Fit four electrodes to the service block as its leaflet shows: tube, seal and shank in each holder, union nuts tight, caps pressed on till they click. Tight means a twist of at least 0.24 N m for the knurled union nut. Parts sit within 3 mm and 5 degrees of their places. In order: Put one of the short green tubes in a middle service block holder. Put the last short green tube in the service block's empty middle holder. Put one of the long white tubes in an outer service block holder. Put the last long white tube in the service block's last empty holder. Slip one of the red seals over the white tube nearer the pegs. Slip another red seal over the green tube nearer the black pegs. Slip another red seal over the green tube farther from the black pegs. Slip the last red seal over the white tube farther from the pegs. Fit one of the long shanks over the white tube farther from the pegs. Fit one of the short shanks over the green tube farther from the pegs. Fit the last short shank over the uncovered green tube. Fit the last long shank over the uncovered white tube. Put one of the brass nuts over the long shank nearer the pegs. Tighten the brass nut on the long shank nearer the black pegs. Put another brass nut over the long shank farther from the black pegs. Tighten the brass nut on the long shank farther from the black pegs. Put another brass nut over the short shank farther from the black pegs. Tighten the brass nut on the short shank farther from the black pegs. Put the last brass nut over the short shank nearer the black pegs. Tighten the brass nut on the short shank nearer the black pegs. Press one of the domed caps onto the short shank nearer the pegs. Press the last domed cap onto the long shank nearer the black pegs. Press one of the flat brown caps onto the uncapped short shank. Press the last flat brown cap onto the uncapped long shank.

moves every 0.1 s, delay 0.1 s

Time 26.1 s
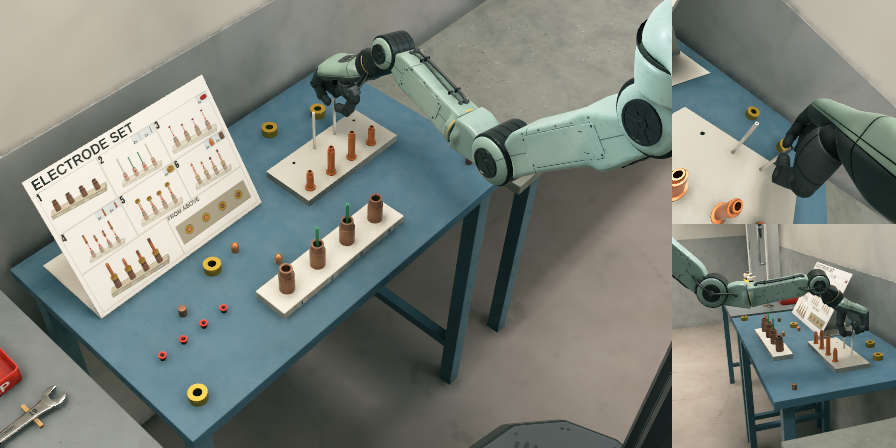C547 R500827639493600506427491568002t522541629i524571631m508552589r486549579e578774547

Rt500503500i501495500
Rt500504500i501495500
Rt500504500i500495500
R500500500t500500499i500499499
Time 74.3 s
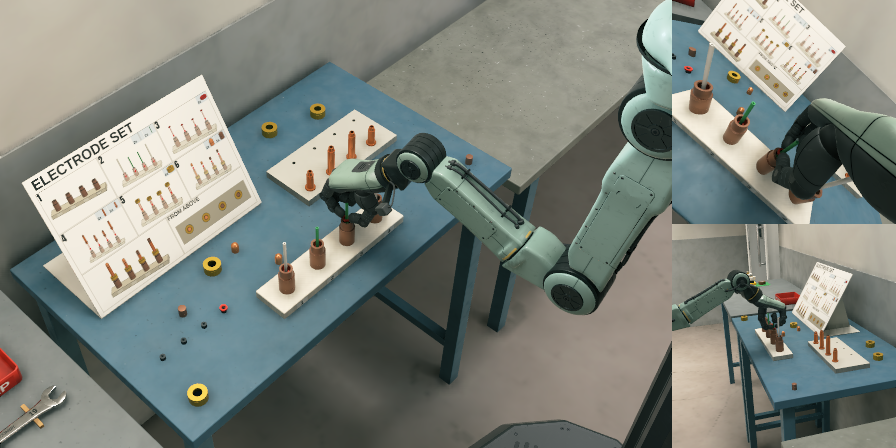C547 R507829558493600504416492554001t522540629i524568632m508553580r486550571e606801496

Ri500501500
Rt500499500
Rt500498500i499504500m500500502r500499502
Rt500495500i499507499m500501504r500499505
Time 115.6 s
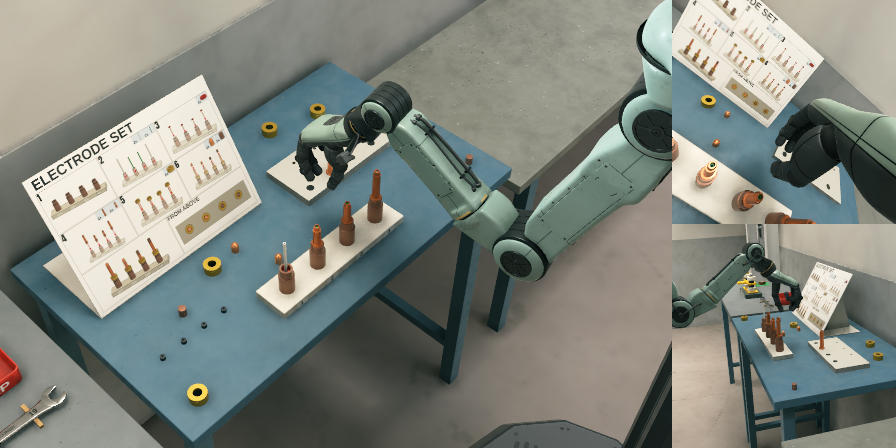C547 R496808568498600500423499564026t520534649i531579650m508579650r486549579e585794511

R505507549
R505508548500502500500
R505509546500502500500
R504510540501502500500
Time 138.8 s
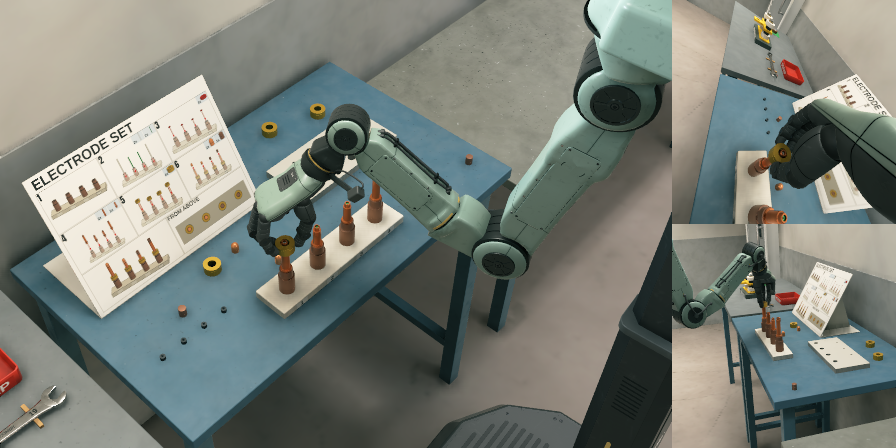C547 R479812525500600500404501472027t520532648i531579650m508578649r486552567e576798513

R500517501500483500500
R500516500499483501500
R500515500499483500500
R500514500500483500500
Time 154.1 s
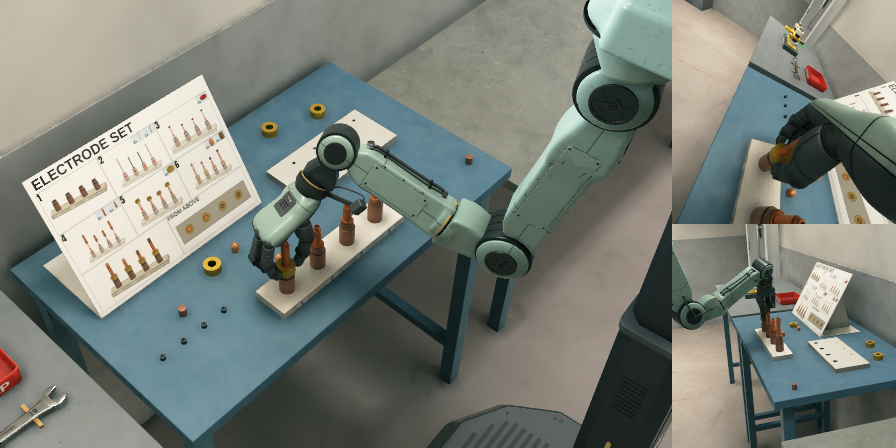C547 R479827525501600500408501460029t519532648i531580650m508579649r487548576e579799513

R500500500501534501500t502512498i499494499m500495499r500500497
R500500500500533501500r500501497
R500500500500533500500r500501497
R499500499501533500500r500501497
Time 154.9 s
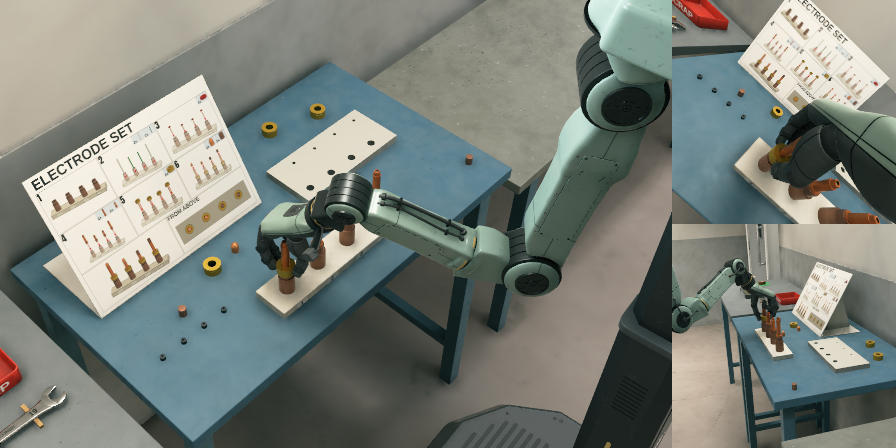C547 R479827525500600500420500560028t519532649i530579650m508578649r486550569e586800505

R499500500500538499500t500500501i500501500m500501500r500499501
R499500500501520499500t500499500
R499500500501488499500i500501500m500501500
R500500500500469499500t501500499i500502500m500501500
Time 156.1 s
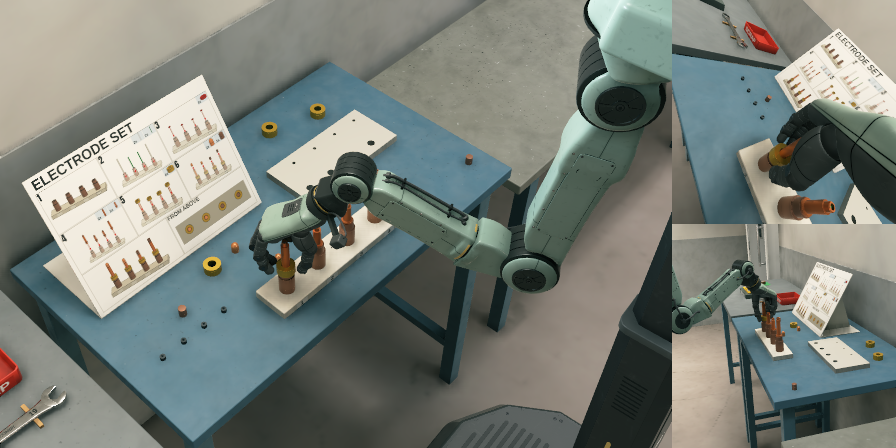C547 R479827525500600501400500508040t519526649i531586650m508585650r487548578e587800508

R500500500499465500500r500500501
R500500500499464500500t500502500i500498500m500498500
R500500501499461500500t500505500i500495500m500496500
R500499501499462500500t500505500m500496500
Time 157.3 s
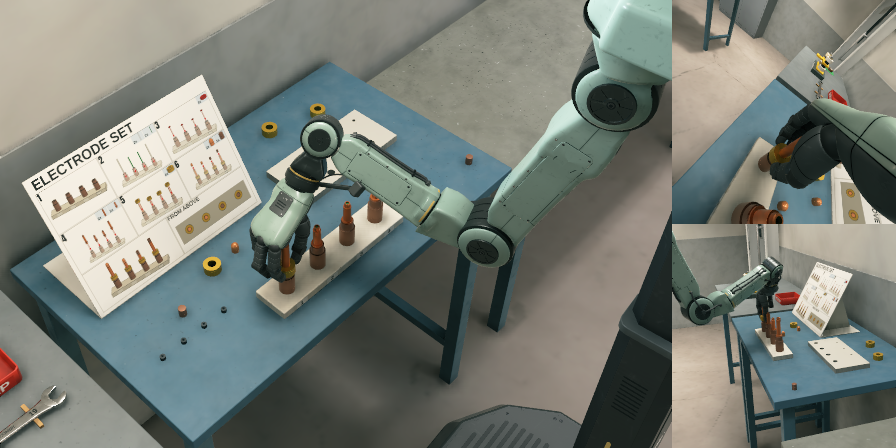C547 R478827525500600500432500427029t520531649i531579650m508579650r487548578e570796518

R500500499500537500500t501510498i499495499m500496499r500500497
R500500499500538501500t501511497i499494498m500496498r500500497
R500500500501536501500t502513497m500495498r500501497
R500500500501535500500r500501497
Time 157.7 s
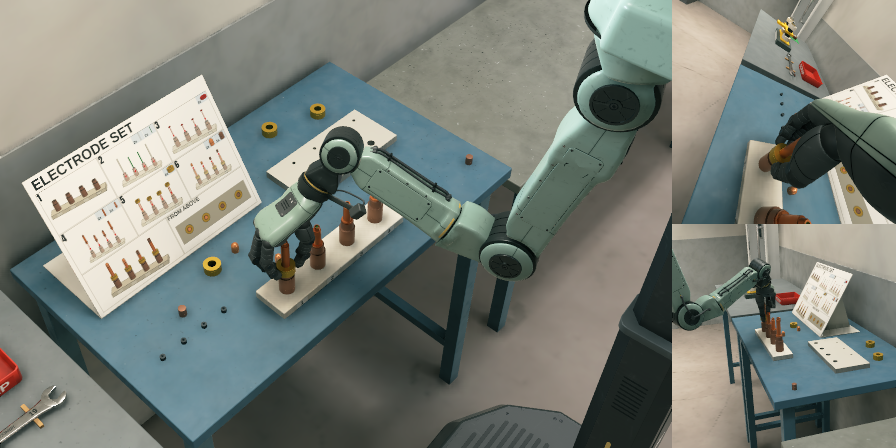C547 R479827525501600499406500467028t519532649i531579650m508579650r487548573e581799512

R499499500500534500500r500501497
R499499500500532501500i499494499r500501497
R500500500501532501500
R499500500501533500500
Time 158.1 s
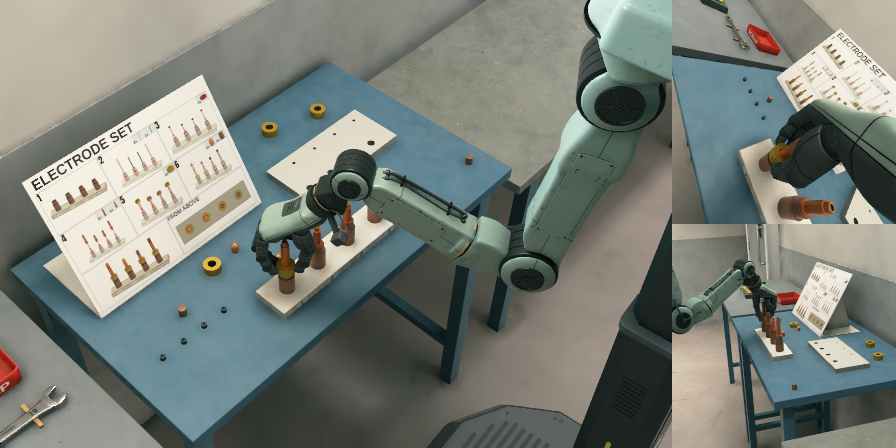C547 R479827525500600499402501519027t519532648i531579650m508579649r487550569e587800507

R499500500501534500500r500502499
R499500500500534500500
R499500500500535500500t502509498i499496499m500496499r500501500
R499500500500537499500t501503500i500499500m500499500r500499500
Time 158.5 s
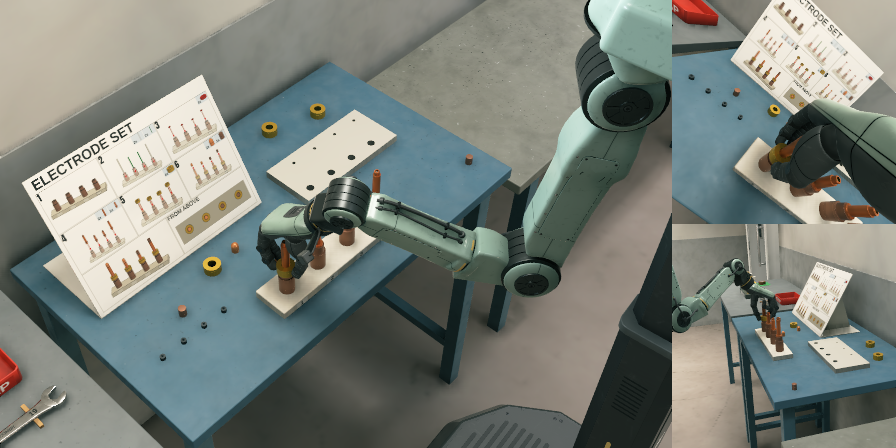C547 R479827525500600499424500565027t519532648i531579650m508579649r486552568e585800505

R499500500500532499500t501500500i500501500m500501500r500498501
R499500500501505499500t501500500
R500500500500476499500t501500500i500501500m500501500
R501500501500465499500t500500499i500502500m500501500
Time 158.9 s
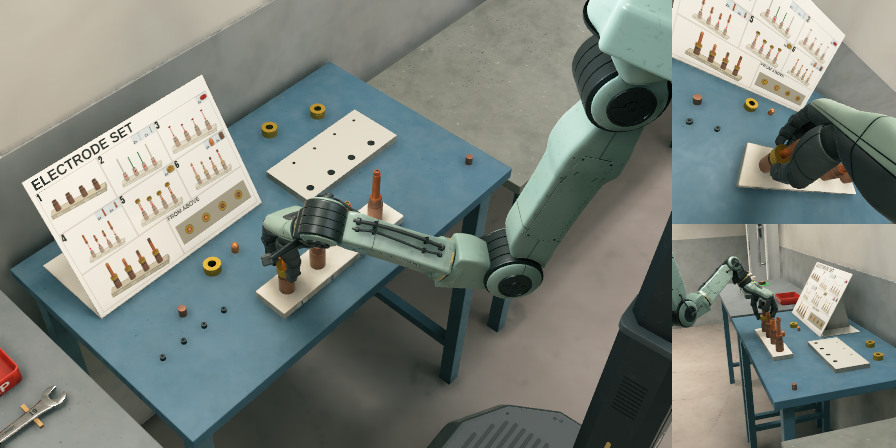C547 R478827525500600500452500588030t519530649i531579650m508580650r487550568e578799503

R502500501500464500500t499497500i500504500m500504500
R500500500499465500500t499496500i500505500m500505500r500499503
R499501500499465500500t500497500i500504500r500499507
R500501500500466501500t500499500r500499507
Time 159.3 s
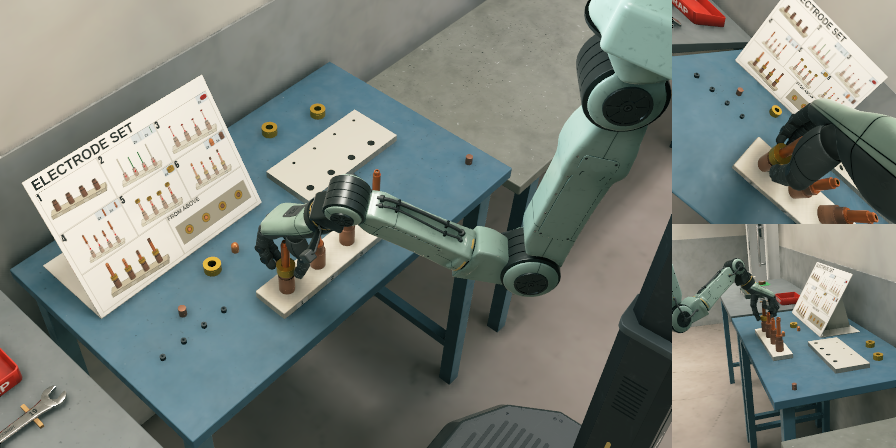C547 R479827525501600500414501551037t519527649i531583650m508584650r487550569e586800506

R501500500500467501500r500499506
R501499500499467500500r500500504
R500500500499467500500r500500503
R499501500499466500500
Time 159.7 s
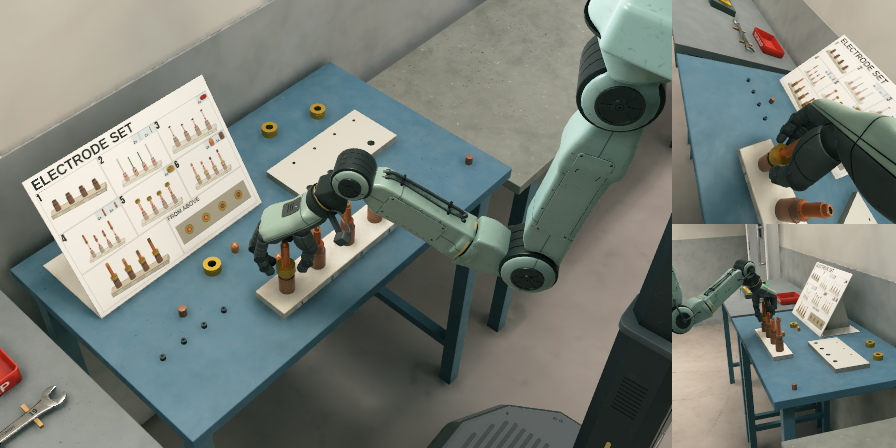C547 R479827525500600501400500501040t519526649i531585650m508585650r487548578e586800508

R499500501499465500500t501501500i500499500r500500501
R500500501499463499500t501505500i500496500m500496500
R501500500499460499500t500506500i500495500m500495500
R500499500499468500500t500505500i500495500m500495500
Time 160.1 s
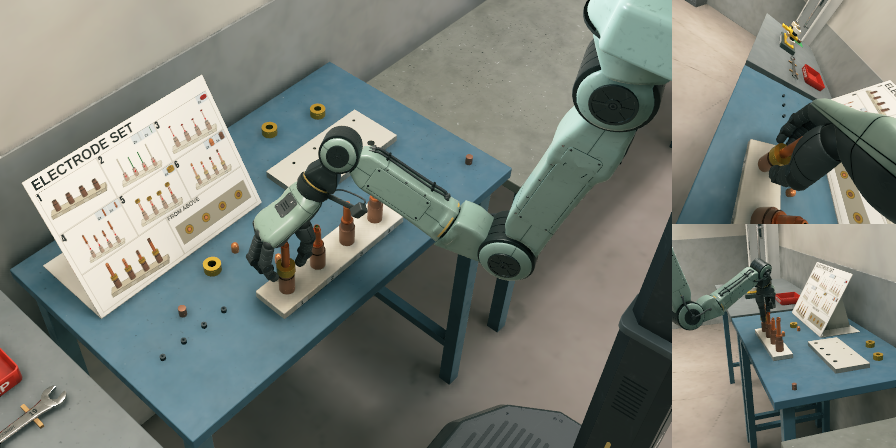C547 R478827525500600501414500449037t519528649i531584650m508584650r487548580e577798514

R500499500499485500500t500499500i500495500m500495500
R500499500t500499500i500499500m500495500
Rm500498500
Rt500507499i499497499m500499499r500500499
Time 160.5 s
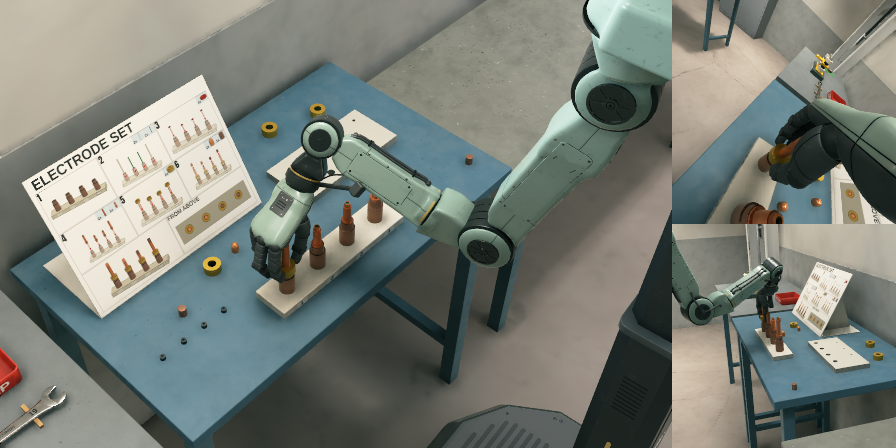C547 R478827525499600500432500427031t520529649i531580650m508578650r487548580e570796518

R501501500500510499500t501512498i499494499m500497498r500500497
R501501500500526499500m500496498r500500496
R500500500500536500500i499494499m500495499r500500496
R501500500501538501500t501511497i499493498m500494498r500500497
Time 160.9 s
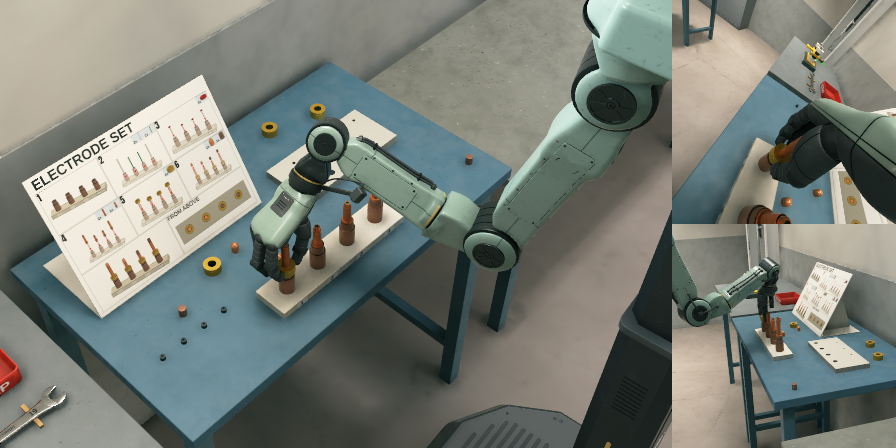C547 R478827525501600500419500441028t519531649i531579650m508579650r487549577e574797516

R500500500501537501500t502513497i499492498m500493498r500500497
R500500500500535500500r500501497
R500500500500534500500r500501497
R500500499501533501500r500501497
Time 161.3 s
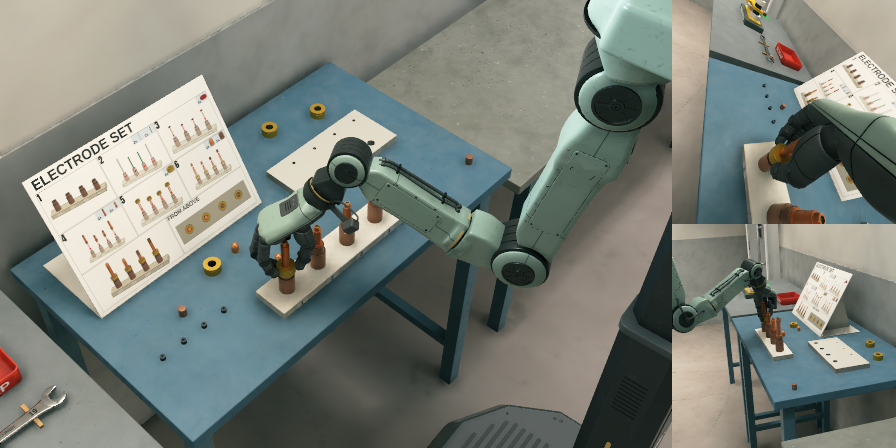C547 R478827525501600499400501493028t519531649i531579650m508578650r487549572e585800509

R500500499501533500500
R500500499501533500500m499494498r500501497
R500500500501534500500
R500500500500535500500
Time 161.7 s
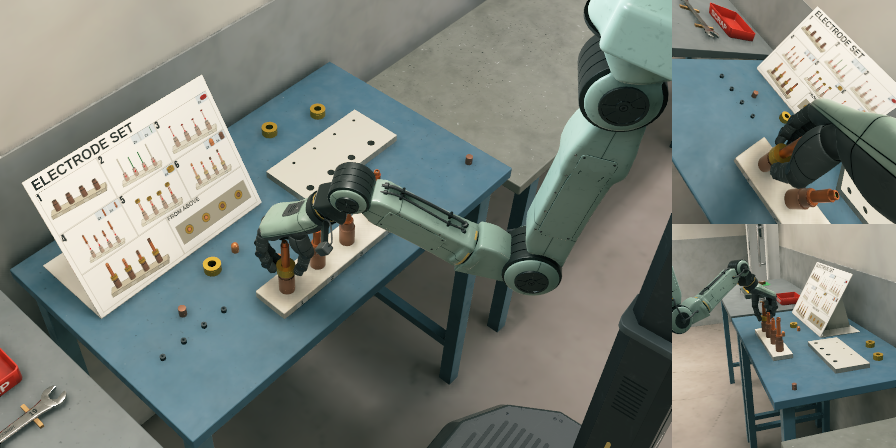C547 R479827525500600500409500542028t519531649i531578650m508578650r487550569e587801506

R500500499500535500500t501509498i499495499m500496499r500501500
R499500500501536499500t500503500i500499500m500499500r500500501
R499500500501533499500t500499500i500501500m500501500
R499500499500506500500
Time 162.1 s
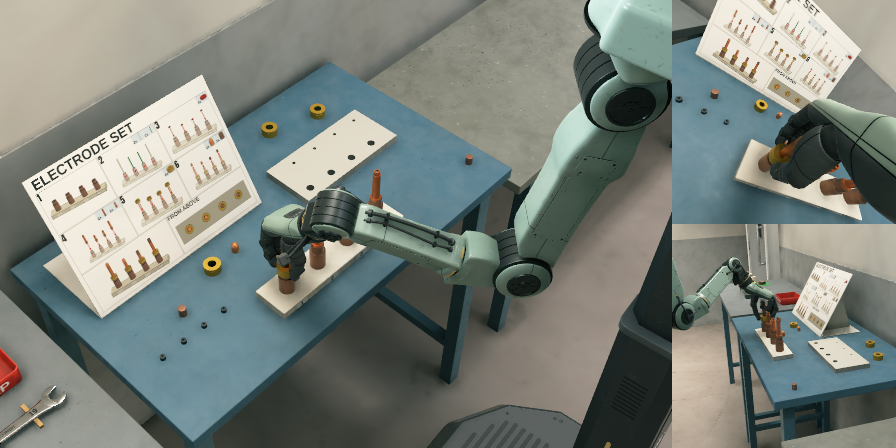C547 R479827525500600500445500583029t519530649i531579650m508578650r487551568e580799504

R500500500500476499500t501500500i500501500m500501500
R501500501500464499500t501500500i500502500m500501500
R501499500500464500500t500497500i500504500m500503500
R500500500500465501500t500495500i500506500m500506500r500499503
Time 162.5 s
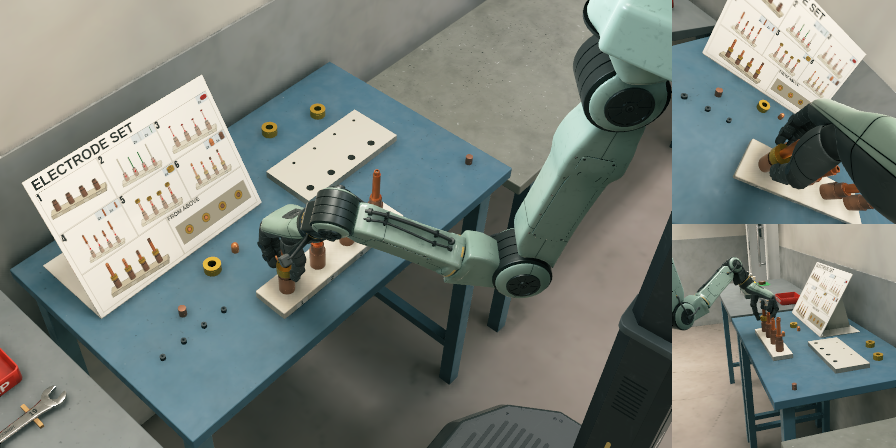C547 R478827525501600500430501571032t519529649i531580650m508580650r487551569e583800504

R499500500499466501500t500497500r500499506
R500500500499467500500t501500500r500499507
R501500500500467500500r500499506
R500499500500467501500i499500500r500499505
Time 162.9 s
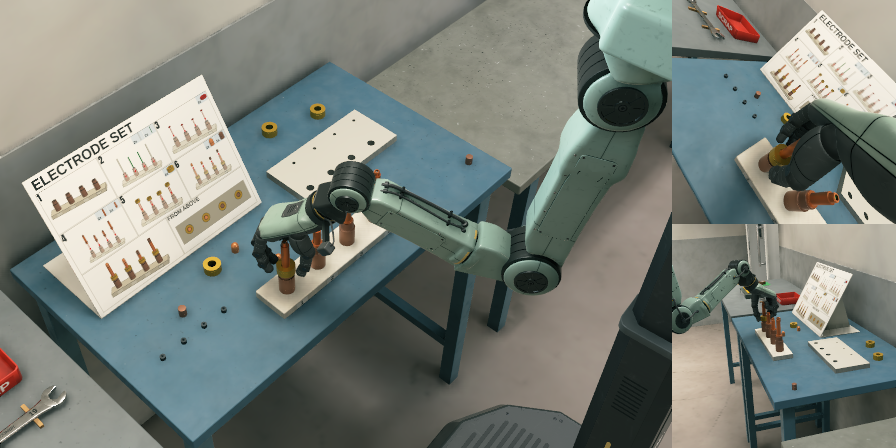C547 R478827525501600500404501527041t519526649i531586650m508586650r487549574e587800507

R500499501499467501500
R500500501499466500500
R499500500499464500500t500501500i500498500m500499500
R499500500499462500500t500505500i500495500m500495500
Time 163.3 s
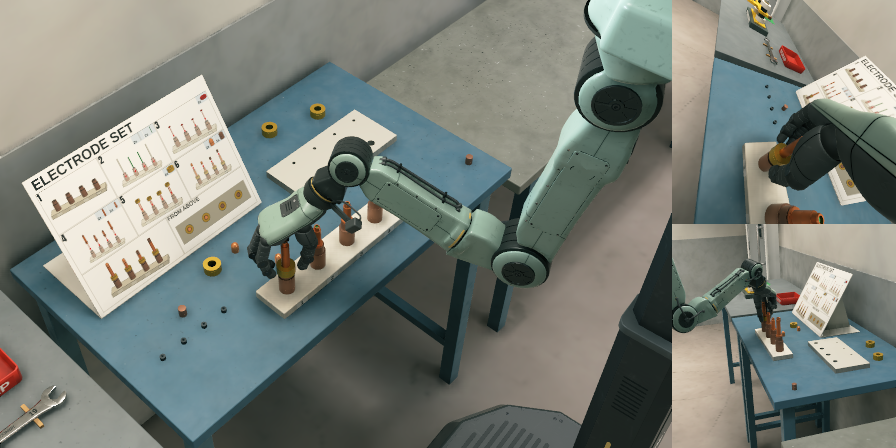C547 R479827525500600501403500476040t520526649i530586650m508586650r487548579e583800511

R500500500499461499500t500506500i500494500m500494500
R500500501500469499500t500506500i500494500m500494500
R499499501500485500500t500500499i500494500m500494500
R500499500i500498499m500497499
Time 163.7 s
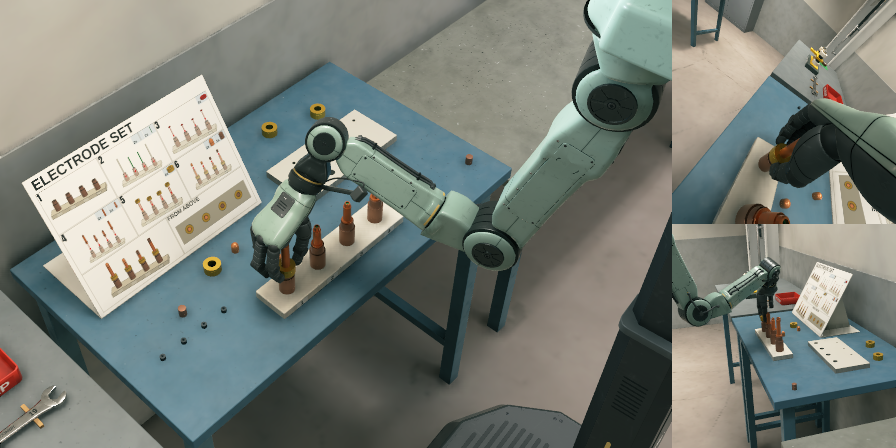C547 R478827525500600501429500429030t520531649i531580650m508580650r487548579e571796517

Rt499507499i500497499
Rt500513498i499495498m500497498r500500497
R500500500499509499500r500500496
R500500500500526499500m500496498
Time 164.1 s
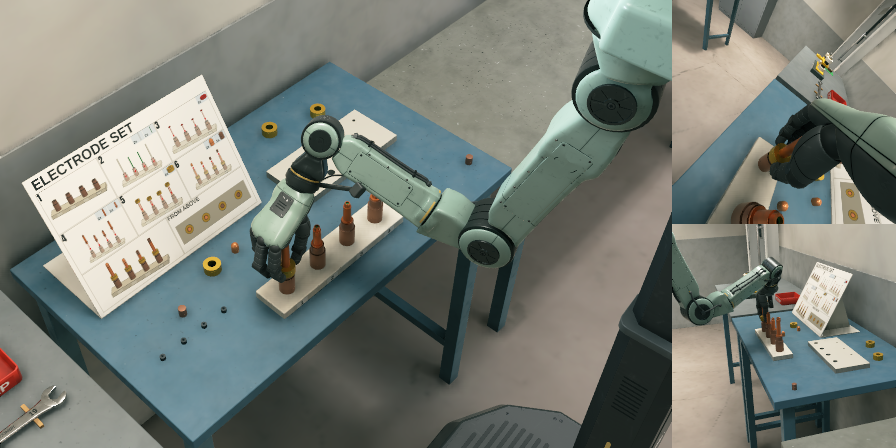C547 R478827525500600500432500427028t520532649i531579650m508579650r487548579e571796518

R500499499500537500500r500500497
R500500499500538501500t502511497i499494498m500495498r500500497
R500500500501536501500t503513497i499493499m500494498r500500497
R500499500501535501500t503514497r500501497
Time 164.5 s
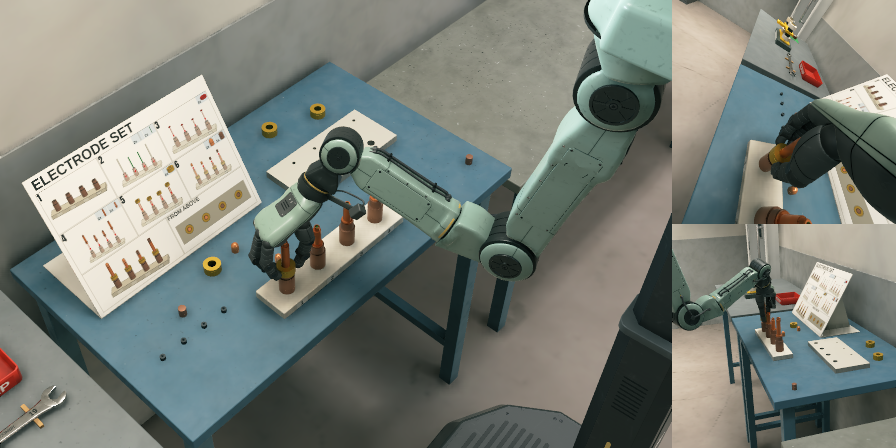C547 R479827525501600499406501467027t518532649i531579650m508579650r487548574e581799512

R499499500500534501500r500501497
R499500499500532500500i499493498r500501497
R500500499501532500500
R500500500501533500500r500501498
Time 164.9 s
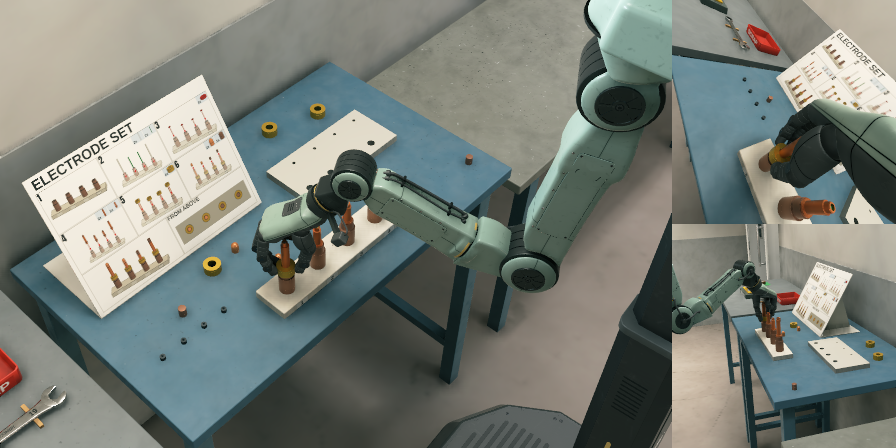C547 R479827525500600499402501519027t519532649i531578650m508578650r487550570e587800507

R499500500501533500500
R499500500501534500500
R499500500500535500500t502510498i499495499m500496499r500501499
R499500500500537499500t501503500i500499500m500499500r500500501
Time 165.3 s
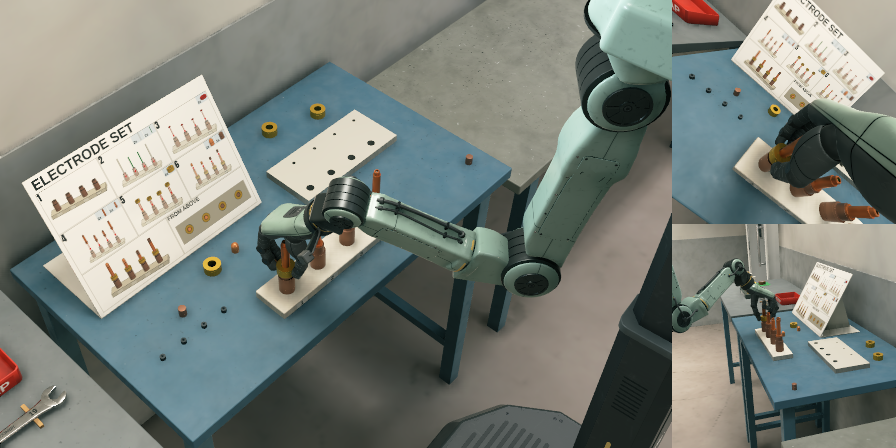C547 R479827525500600500424500565027t519532649i531578650m508578650r487551568e585800505

R499500500500533499500t501500500i500501500m500501500r500499501
R499500500501505499500t501500500
R500500500500476499500t501500500i500501500m500501500
R501500501500465499500t500500499i500502500m500501500
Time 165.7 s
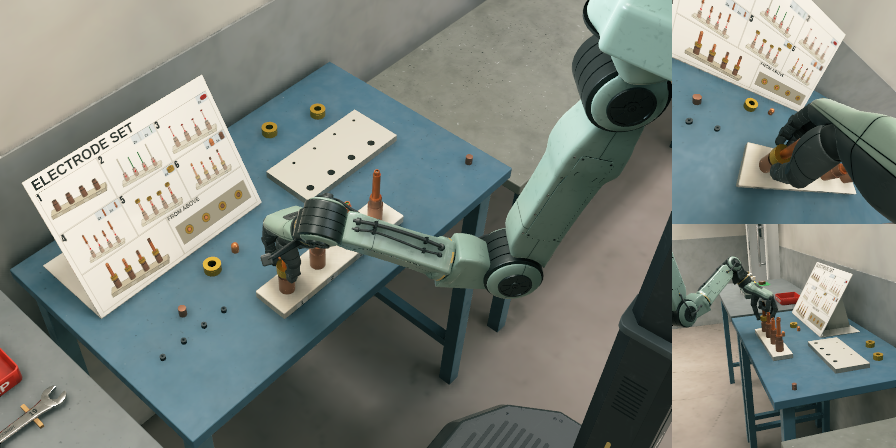C547 R478827525500600500452500587030t519530649i531579650m508580650r487550569e578799503

R501500501500464500500t499498499i500504500m500503499
R500500500500465500500t499496500i500506500m500506500r500499503
R500500499499466500500t500496500m500505500r500499507
R500501500499466500500t500499500r500499507
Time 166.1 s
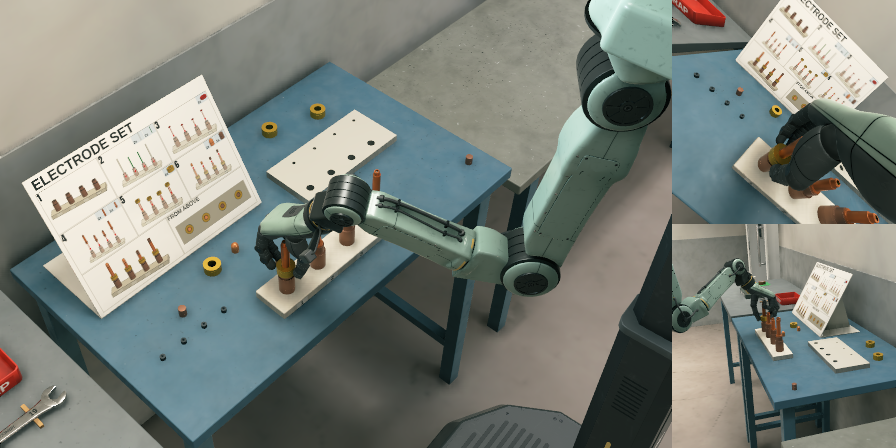C547 R478827525501600501414500551037t519527649i531583650m508583650r487550570e586800506

R501500500499467501500r500500506
R500500500499467501500r500500504
R500500500500467500500r500500503
R500500500500466500500
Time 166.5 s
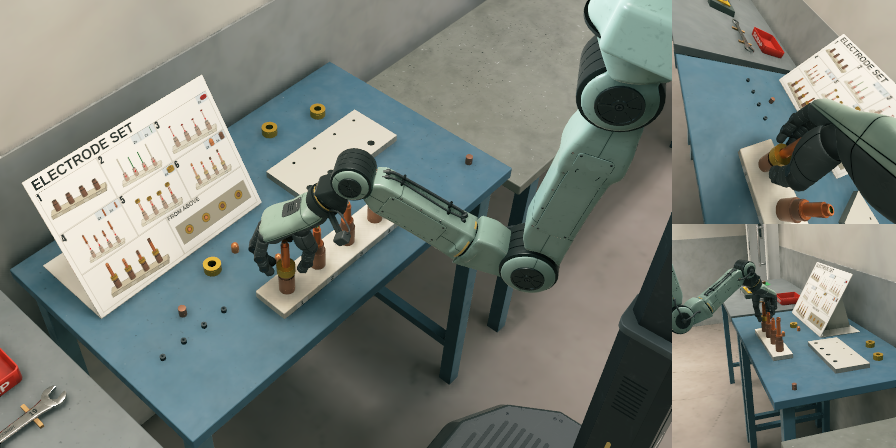C547 R479827525500600500400500502040t519526649i531586650m508586650r487549578e586800508

R499500500499464500500i500499500
R500500501499462499500t500504500i500495500m500496500
R500500501499460499500t500505500i500494500m500495500
R500500501499469500500t500505500i499494500m500495500
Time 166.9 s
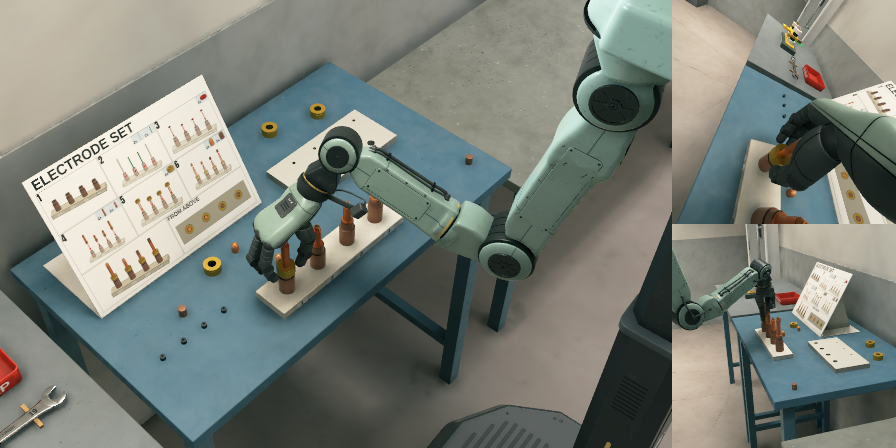C547 R478827525500600501414500449038t519527649i531584650m508585650r487549580e577798514

R500499500499485500500t500501500i499494500m500495500
Rt500499500i500498500m500495500
Rm500495500
Rt500504500i500496499m500499500
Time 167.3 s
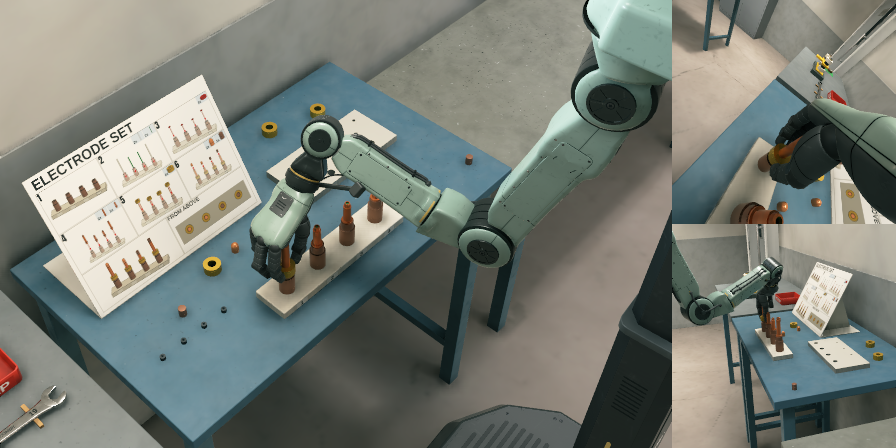C547 R478827525499600500432500427031t519529649i531580651m508579650r487549580e570796518

R501501501500510499500t501510498i499494498m500498498r500500498
R501501501500527499500t501514497i499492498m500495497r500500496
R501500500500537500500t502513497i499491498
R501500500501538501500m500494498r500500497
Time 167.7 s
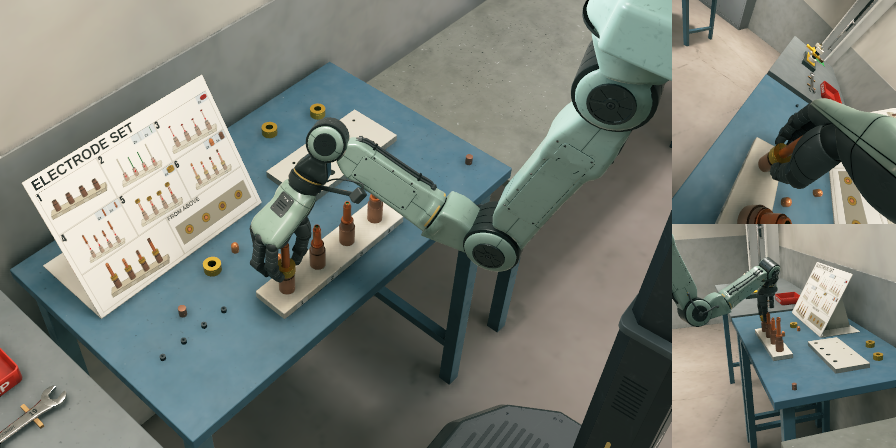C547 R478827525501600500419500441028t519531649i531579650m508578649r487549577e574797516

R500500500501536501500r500500497
R500500500500535500500r500500497
R500500500500534500500r500501497
R500500499501533500500t503512497r500501497
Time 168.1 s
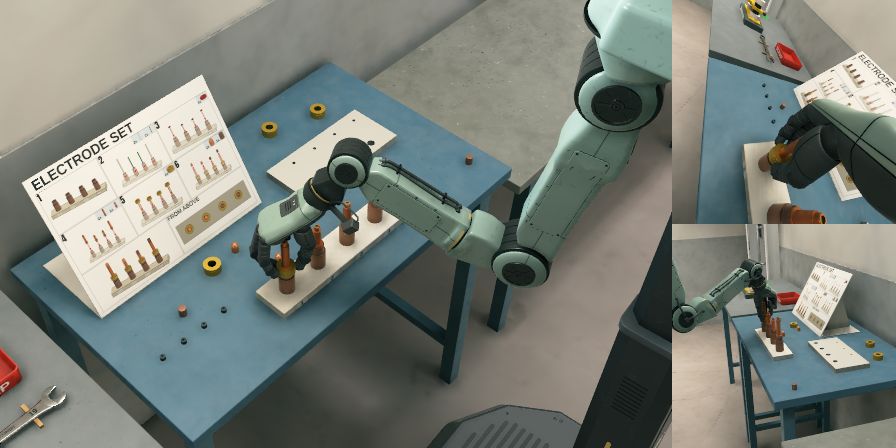C547 R478827525501600499400501493028t519531649i532578650m508578649r487549573e585800509

R500500499501533500500
R500500499501533501500i498492498r500501497
R500500499501533500500
R500500499500534500500
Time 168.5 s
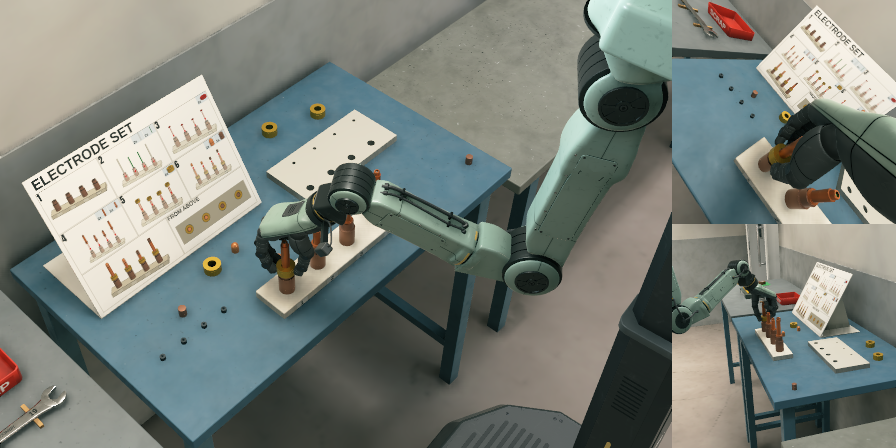C547 R478827525500600500410500543028t519531648i531578650m508578649r487550570e587801506

R500500500500535500500t502509499i499494499m500496499r500501499
R500500500500537499500t501503500i500498500m500499500r500500501
R499500499501533499500t499500500i500501500m500501500
R499500499501507499500t500500499
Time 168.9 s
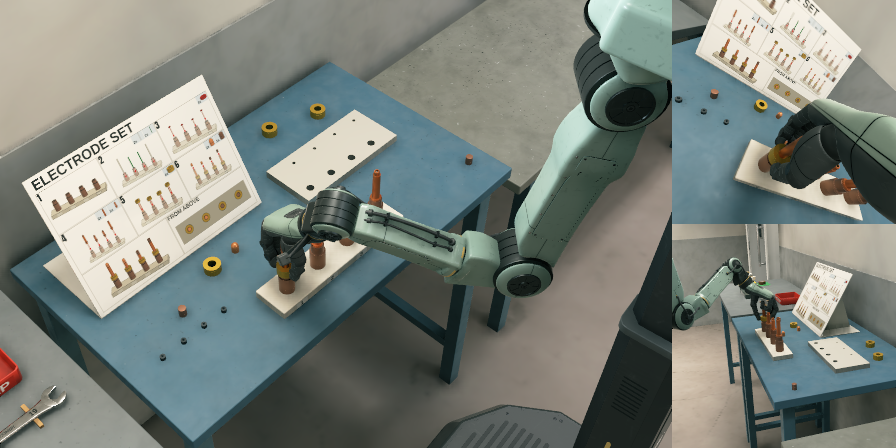C547 R479827525499600499445500584029t519530649i531578651m508578650r487551568e580799504

R499500500500479499500t501500500i500501500m500501500
R501500500500467500500t501499500i500501500m500501500
R501500500500466500500t500497500i500504500m500503500
R500500500500468500500t500496500i500507500m500506500r500499503
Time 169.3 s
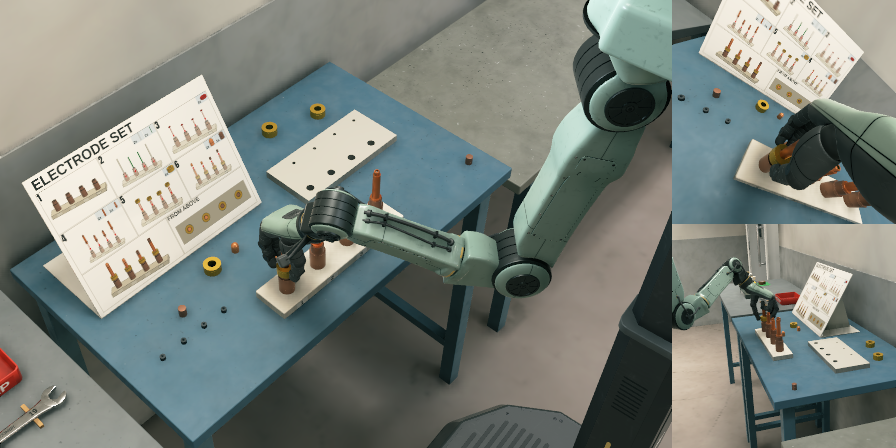C547 R478827525500600500432500574032t519529649i531580651m508580650r487551569e583800504

R499500500499470500500t500498500i500505499r500499506
R500500500499471501500r500499507
R500500500500471501500r500499506
R501499500500471500500t501501500r500499504
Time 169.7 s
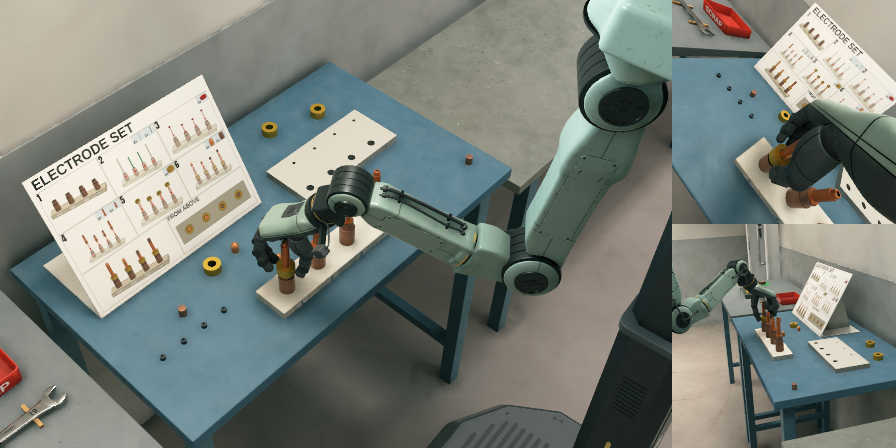C547 R478827525501600500406500535041t519526649i531586650m508586650r487549575e587801506

R500499501499471500500
R499500501499470500500r500500501
R500501500499469500500
R500500500499468500500
